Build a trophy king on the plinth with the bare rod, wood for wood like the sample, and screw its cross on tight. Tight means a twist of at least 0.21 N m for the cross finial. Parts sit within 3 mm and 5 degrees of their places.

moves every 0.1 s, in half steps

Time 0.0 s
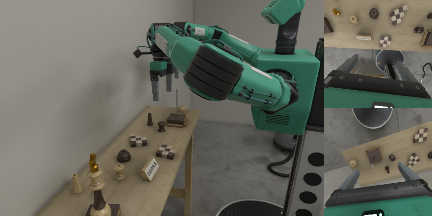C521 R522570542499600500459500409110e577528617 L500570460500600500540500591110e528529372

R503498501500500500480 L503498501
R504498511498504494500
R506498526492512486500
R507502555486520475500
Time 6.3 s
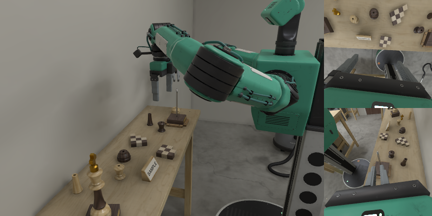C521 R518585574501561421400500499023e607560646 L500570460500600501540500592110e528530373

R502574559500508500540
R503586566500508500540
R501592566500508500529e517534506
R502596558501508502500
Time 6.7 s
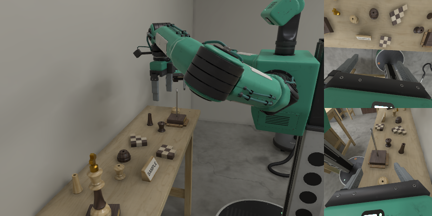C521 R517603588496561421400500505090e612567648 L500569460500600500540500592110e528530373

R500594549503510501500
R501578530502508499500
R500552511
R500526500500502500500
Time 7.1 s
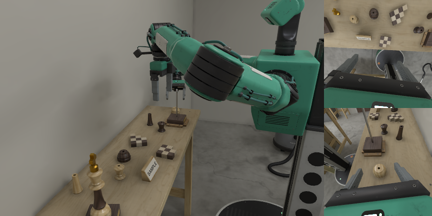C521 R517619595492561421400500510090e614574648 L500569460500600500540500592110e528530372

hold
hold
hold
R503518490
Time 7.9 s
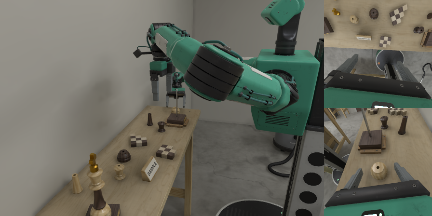C521 R517631590492561421401500510090e612579647 L500570460500600500540500592110e528530373

R500532483
R501512493
hold
R502498499
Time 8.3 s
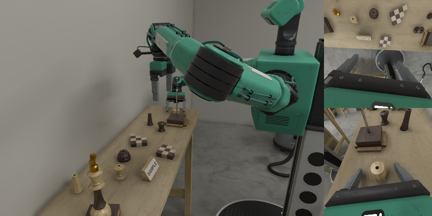C521 R517636588492561421401500510090e611581646 L500570460500600500540500592110e528530373

hold
R502498499501500502460
R502498499501500502460
R502498499500500500460
R502498499500500500460
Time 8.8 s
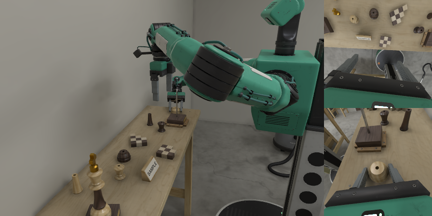C521 R517636588491561422401499511058e611581646 L500570460500600500540500592110e528530373

R502498499500500500490
R502498499500500500490
R502494499500500500490
R502482499
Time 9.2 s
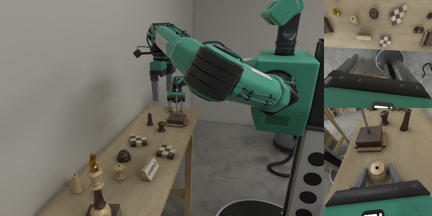C521 R517635587491561422401499511057e611581646 L500570460500600500540500592110e528530373

R502464499
R502432499
R503404497
R505382491e505450507
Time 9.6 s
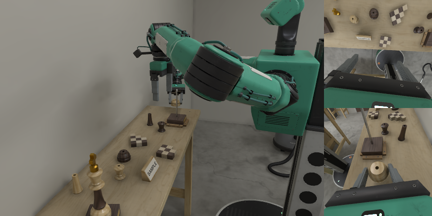C521 R517620587491562422401499511057e613576647 L500570460500600500540500592110e528530373

R507372484e500444504
R509368475e501444504
R510374466
R510384451
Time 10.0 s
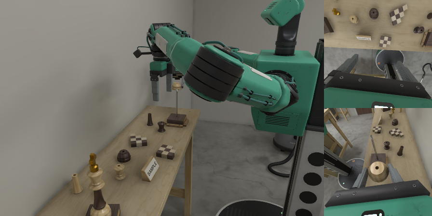C521 R519593581491562422401499511057e614564648 L500570460500600500540500592110e528530373

R507402437
R503440438
R501474450
R500492472
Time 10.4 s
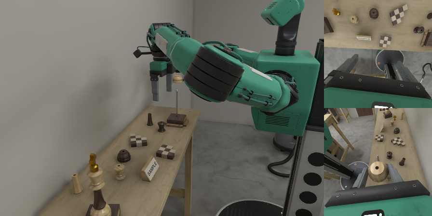C521 R519582569491562422401499510057e611559647 L500570460500600500540500592110e528530373

hold
hold
R504500500
R503500497
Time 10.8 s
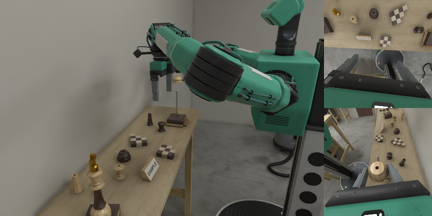C521 R519582569491561421401499511057e610559647 L500570460500600500540500592110e528530373

R500500478e490490496
R496502458e479488491
R495504450e474494489
R495504450501500502500e472504490
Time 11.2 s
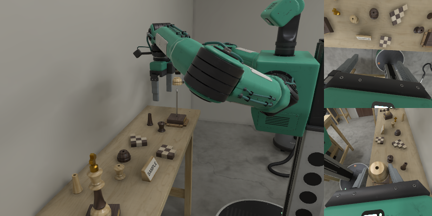C521 R518583561491562422401499510057e607557645 L500570460500600501540500592110e528530373

R497504449e471498488
R497506454e477496490
R498508468e482506492
R500506485
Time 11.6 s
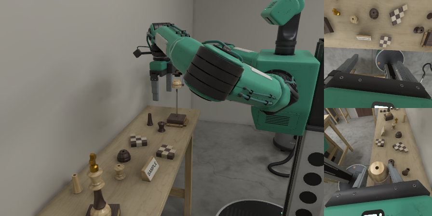C521 R517585552491562422401499510057e602557643 L500570460500600501540500592110e528529373

R504510494
R505508496
R503506497
R503504497
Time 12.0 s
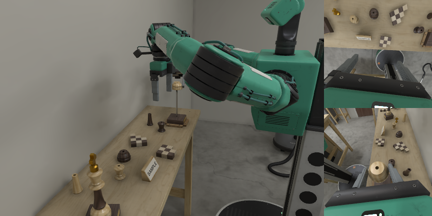C521 R517587551491562422401499510057e602558643 L500570460500600500540500592110e528530373

R502506499
R502510499
R503508501
hold
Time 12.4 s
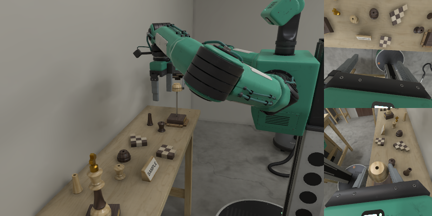C521 R517589551491562422401499510057e602559643 L500570460500600500540500592110e528530372

hold
R502498499502500499500
hold
hold
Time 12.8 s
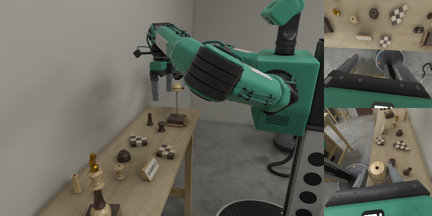C521 R517589551491562422401499510057e601558643 L500570460500600500540500592110e528530373

R502508499498500501500
R502520499496500501500
R503538501
R503554501498500501500
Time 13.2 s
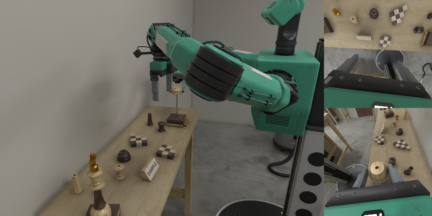C521 R517595551491561421401499510057e602561643 L500570460500600500540500592110e528530373

R503566501
R502570499e497528499
R502572499
R502572499
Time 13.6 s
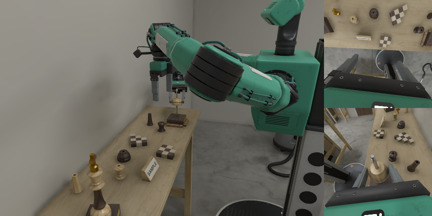C521 R517610551491561421401499510057e601568643 L500570460500600501540500592110e528530373

R503572501
R503568501
R503556501
R502542499
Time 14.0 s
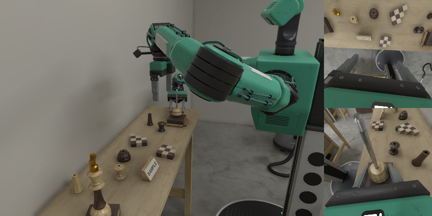C521 R517624551491561421401499510057e601576643 L500570460500600500540500592110e528530373

R502528499
R503520501
R503510501
hold
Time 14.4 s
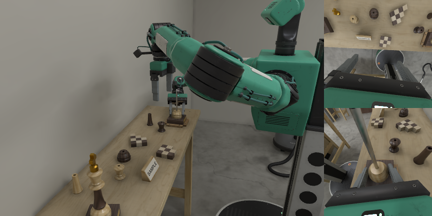C521 R517627551491560421401499510057e601578642 L500570460500600501540500592110e528530373

hold
R502502499500500500525
hold
hold
hold
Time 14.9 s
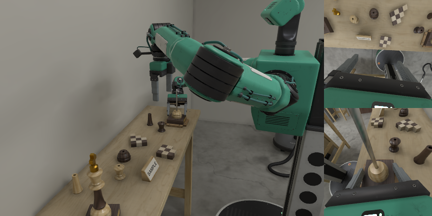C521 R516628551491560421401499510082e601579642 L500570460500600500540500592110e528530373

R503496503
R505490517
R505478535e514484509
R507460560502500499500
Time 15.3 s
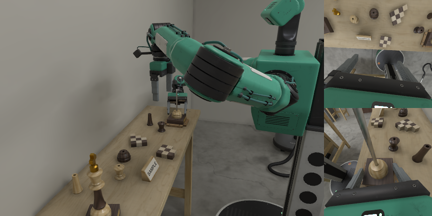C521 R517626555491560421401499511082e603577643 L500570460500600500540500592110e528530373

R500444575
R461440552506500500500
R419446513508500499500
R394456478510500498500
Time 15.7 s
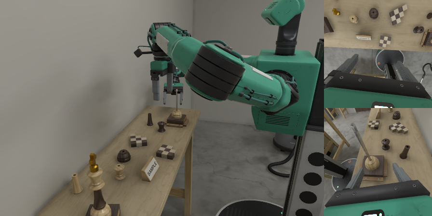C521 R512616565491563423401499510082e600571642 L500569460500600500540500592110e528530373

R388470463510500498500e390472436
R391484453511500500500
R400494450511500500500
R428508454
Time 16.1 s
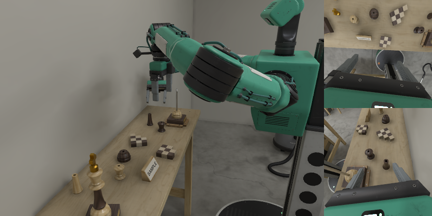C521 R486610556493569428400500510082e578567628 L500570460500600500540500592110e528530373

R456518466504502500500
R483516483
R496504495503502501500
hold
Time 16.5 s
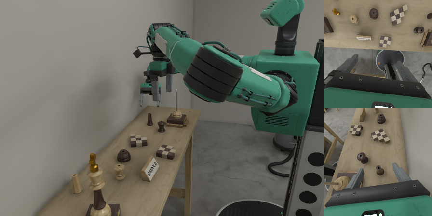C521 R480613552492570429401500510082e572567622 L500570460500600501540500591110e528530373

hold
hold
hold
hold
R505500502
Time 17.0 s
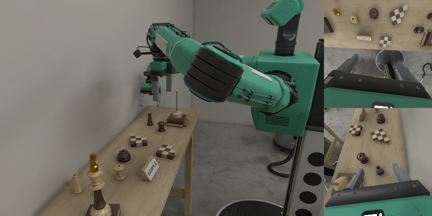C521 R480613551492571430401499511082e572567622 L500570460500600501540500592110e528530372

hold
hold
hold
R501516491500500500476
R501536480
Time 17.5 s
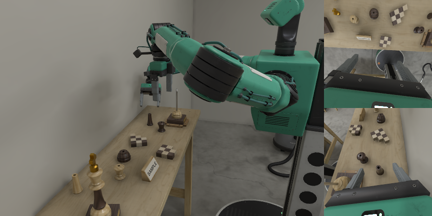C521 R480614551492571430401499511081e572568622 L500570460500600501540500592110e528530372

R500556472
R498564468
R500552474
R502530484
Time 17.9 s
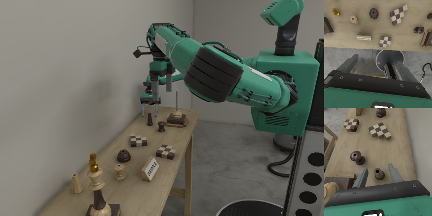C521 R479627545492571430401500511058e570575618 L499570460500600501540500592110e528530373

R504512494
hold
R503498501
hold
R502498499500500500460
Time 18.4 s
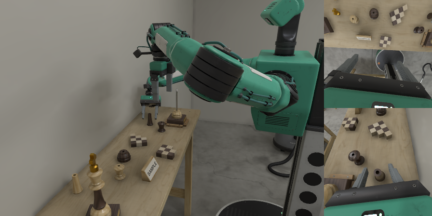C521 R479629544492571430401500511058e570576618 L500570460500600501540500592110e528530373

R502498499500500500460
R503498501500500500460
R503496501498500501465
hold
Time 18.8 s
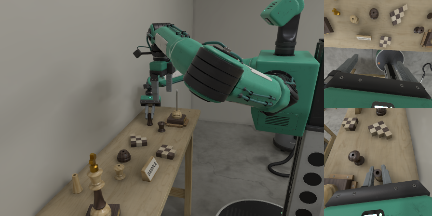C521 R479628544492570429401500511020e569576618 L500570460500600501540500592110e528530373

R503498501
R503496501
R503484501e494486496
R503466503501498502500e498474501
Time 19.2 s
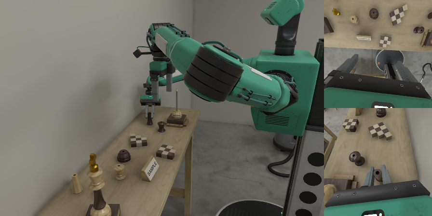C521 R479627544492570429401500511020e569575618 L500570460500600500540500591110e528530372

R507434506501494502500e499466503
R515410511500490500500
R526390522500486500500
R539388534500482500500
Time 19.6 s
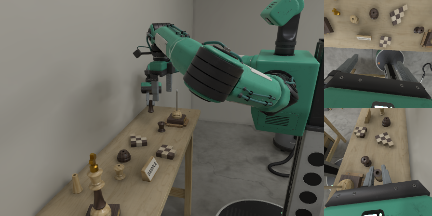C521 R483607547497571429400499503020e571566621 L500570460500600501540500592110e528530372

R550390545499476498500
R559396552499472498500
R570404556500472500500e527454524
R579410557500470500500
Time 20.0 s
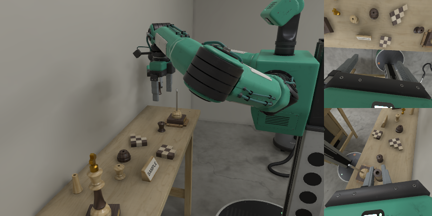C521 R495586558511571430401499484020e577556626 L500570460500600501540500592110e528530372

R592420547500464500500
R595434533502462499500
R575460509502470499500
R549484487499482498500
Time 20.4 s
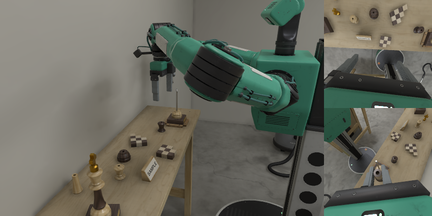C521 R512575563526572435407499462020e584551632 L500569460500600501540500592110e528530372

R524498484499490498500
R509500494
hold
hold
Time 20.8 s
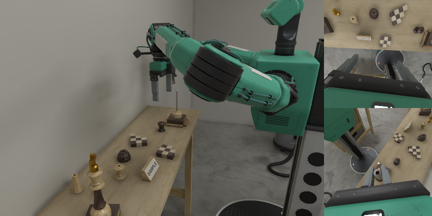C521 R514575562528571436409499459020e584551632 L500570460500600501540500592110e528530373

R509502486
R514504471
R517506463
R519506462499500498500e497498497
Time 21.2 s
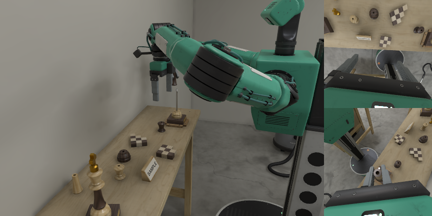C521 R516576556528571436409500459020e584551632 L500570460500600501540500592110e528530373

R519506462
R518504465
R513506478
R507508491
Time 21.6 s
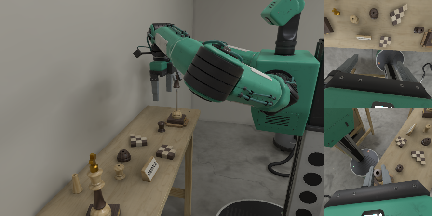C521 R519578550529571436409500459020e584551631 L500570460500600501540500592110e528530372

R506510498
R504508500
R504504500
R504504499
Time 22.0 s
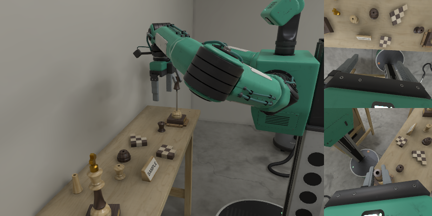C521 R519580549529571436409500459020e584552632 L500570460500600500540500592110e528530372

R502508499
R503512501
hold
hold
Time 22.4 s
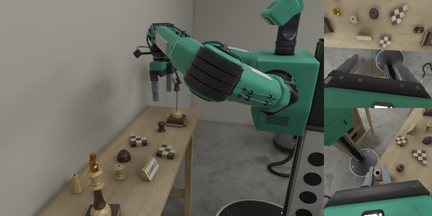C521 R519582549529571436409500459020e584553632 L500570460500600501540500592110e528530372

hold
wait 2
R503508501
R503520501
R503538501
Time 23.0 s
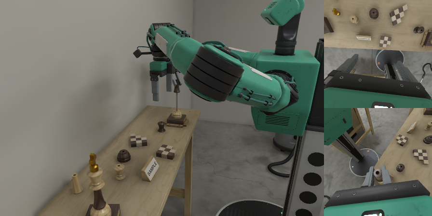C521 R519584549529571436409500459020e584554632 L500570460500600501540500592110e528530372

R503552501
R503564501e496528500
R503568501e498528501
R503568501e501532502
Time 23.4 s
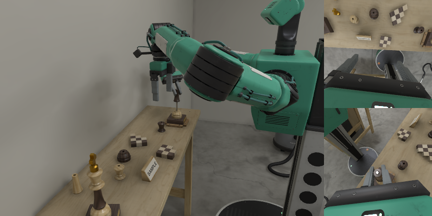C521 R519599549529571436409500459020e584560632 L500570460500600501540500592110e528530372

R503566501e495534498
R502554499e494528496
R502540499e497524497
R503528501e497518497
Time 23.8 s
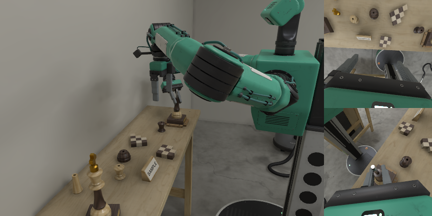C521 R519610549529571436409500459020e584566632 L500570460500600501540500592110e528530372

R503520501e497512497
Re497506497
hold
hold
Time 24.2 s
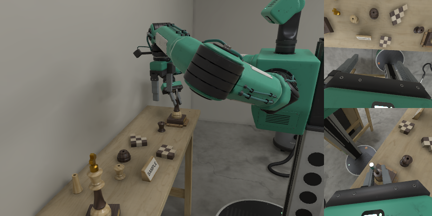C521 R519611549529571436409500460020e584567632 L500570460500600500540500591110e528529372

hold
R503504501500500500530 L503498501500500500466
hold
hold
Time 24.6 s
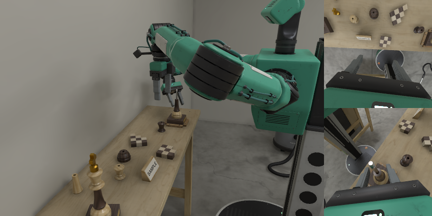C521 R519612549529571435409500460047e584568632 L500570460500600501540500591085e528529372

hold
R503494501 L502498499500502500500
R499488513 L499502498498510494500
R490480530 L494508496493522488500
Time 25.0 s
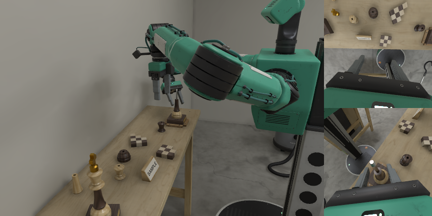C521 R518610551529571436409500460050e584567632 L499570459503600499545499589076e528529373

R479466556 L478528489486542480500
R471456578 L460548480479558474500
R473460595 L445564470471566471500e453502555
R485472603 L436572465467570472500e449504566
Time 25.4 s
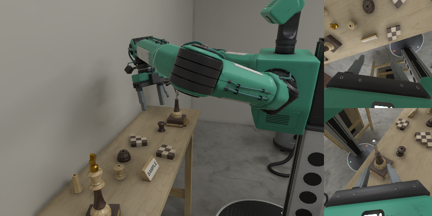C521 R513603565528571435409500460050e585564634 L491579455516597482574500567076e520530381

R494486610 L429578464463572478500e448508570
R502500611 L424580461461570483500e452512569
R504510606500500500500 L421582458461570490500e456516567
R506514597 L421584458459570495500e463518558
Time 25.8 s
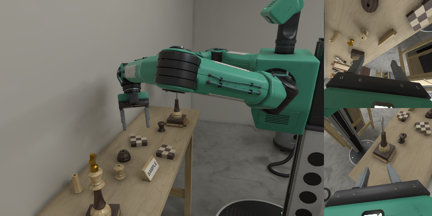C521 R511603589528571435408500460050e589564636 L475597447512585449598500522076e510532394

R505512571 L425584457460568501500e469520551
R505508545 L430582459463564504500e474524543
R503502518 L448566467470552506500
L469546476481536506500
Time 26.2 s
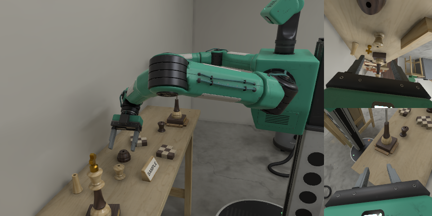C521 R512605600529571435409500460050e590564637 L460615438482566428597499475076e505537402

L488522487491520506500
R504498499
hold
L501498502
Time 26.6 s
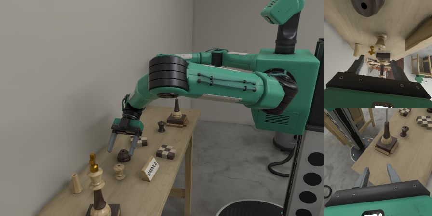C521 R512605600528571435409500460050e590564637 L459617437476565427595500469076e505538402

L500502500
L501516491
L501536480
L497556471
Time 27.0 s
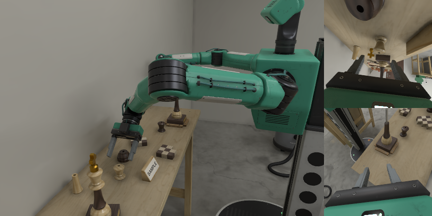C521 R512605600528571435409500460050e590564637 L458623435476565427595500469076e505540401

L494564468e493552488
L494552474e496544489
L498532484e498524494
L500512494e497510503
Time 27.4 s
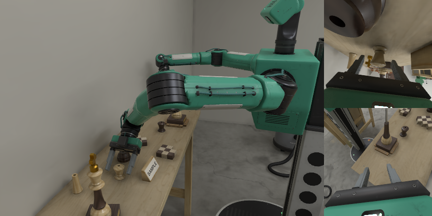C521 R512605600529571435409500460050e590564637 L457632430476565427595500469076e504548398

Le497506503
hold
hold
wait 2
L504496499
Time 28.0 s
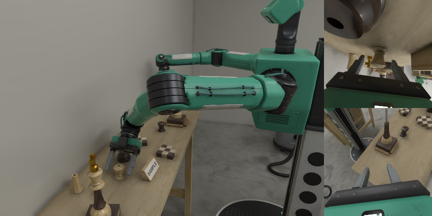C521 R512605600529571435409500460050e590564637 L457633430476565427595500469076e504548398

L504494500
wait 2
L502498499
hold
L502498499500500500460
